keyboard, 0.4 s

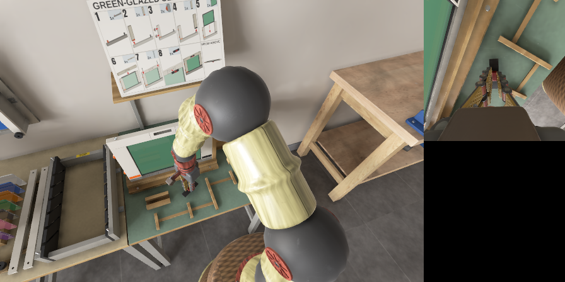R -94 840 406, -1 100 0, 76 1 -65, 11. Base. Head -19 52. Camera 874, 0 79 62, 100 0 0

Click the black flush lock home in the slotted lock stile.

> a6 r24 w4 i4 e1 j4 x11
